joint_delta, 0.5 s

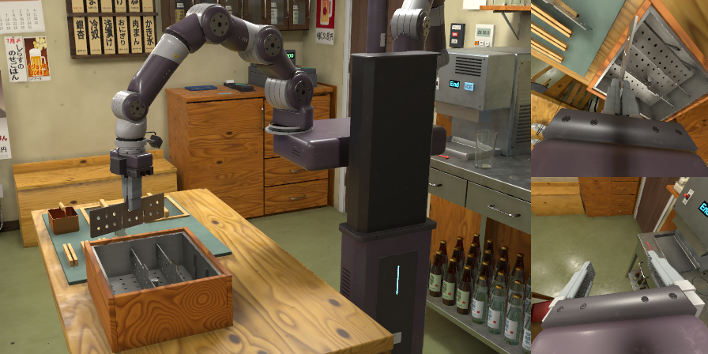R joints 59 3 23 132 122 46 6, 371 -446 1181, 84 -22 -50, -11 -96 24, 94. L joints 105 39 20 77 0 42 11, -66 650 1025, -1 4 -100, -90 -44 -1, 6. Torso joints 819. Base. Camera -1388 913 1464, 88 -40 -28, -41 -91 0

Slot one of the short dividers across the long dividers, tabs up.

R499500500500501500500500 L614509502491522492113494 B500500500
